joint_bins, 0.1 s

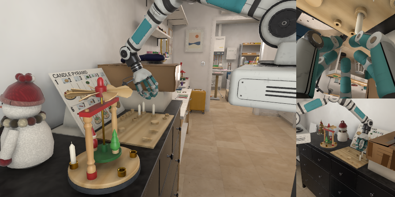R joints 12 55 74 -17 74 91, 592 -189 1093, -42 -20 -88, -3 -97 24, 28, tips 0 -22 147, 21 -7 147, 13 18 146, -13 18 147, -21 -7 147. Torso joints 899. Base. Camera 113 638 1291, 50 -84 -22, -86 -52 0

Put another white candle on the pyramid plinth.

129 131 127 127 126 128 46 128 128 128 128 128 128 128 128 128 128 128 128 128 128 128 128 128 128 128
